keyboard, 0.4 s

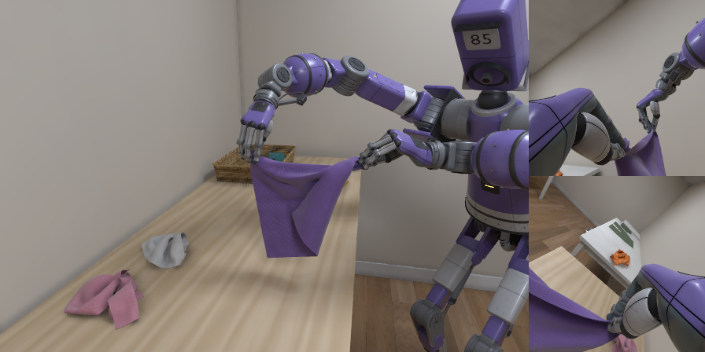R -30 214 816, -21 97 -12, -27 -18 -95, 0, tips 13 39 125, 21 48 125, 4 50 125, -12 47 121. L 225 216 787, -87 46 18, 49 79 36, 0, tips 9 -37 124, 18 -45 123, 5 -50 126, -13 -47 122. Base. Camera 1333, -1 30 95, 100 3 0

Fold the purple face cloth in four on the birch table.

R> d2 w19 e1 L> d2 w12 i15 q3 j2
